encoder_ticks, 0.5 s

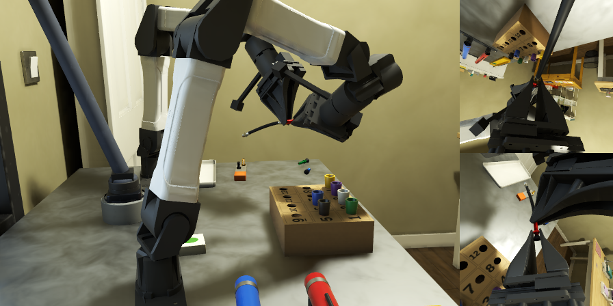R joints 17 16 95 47 32 57, 368 -38 193, -6 87 -49, 51 45 74, 13. L joints 40 5 93 40 72 -12, 354 -6 189, 29 -65 -71, 87 48 -9, 11. Camera 65 -876 340, 18 95 -24, 98 -19 -3
2236,2231,3130,2587,2413,2698,13,2504,2105,3101,2509,2865,1915,11

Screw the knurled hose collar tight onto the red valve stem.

2236,2231,3130,2587,2414,2698,2,2783,2081,3283,2249,3556,1729,8
